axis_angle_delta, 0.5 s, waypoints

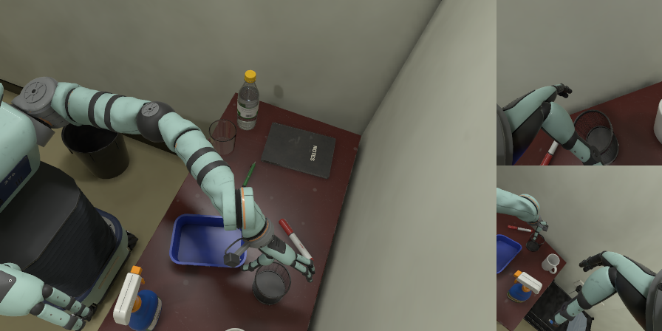R 564 -132 403, 0 0 -100, 100 0 0, 81, tips 13 -10 103, 18 89 104, 3 90 105. L 833 76 135, 8 -33 -94, -97 -26 0, 81, tips 13 31 89, 18 -110 90, 3 -111 91. Camera 801 -111 864, -15 49 -86, 93 37 5

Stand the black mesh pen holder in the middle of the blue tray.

right position: 0.0 0.0 0.0
left position: -0.1 0.0 -2.1; rotation: 0.58 -0.56 0.59 0.4; thumb: 0.0 -0.6 0.5; index: 0.0 0.6 0.4; middle: 0.0 0.5 0.3
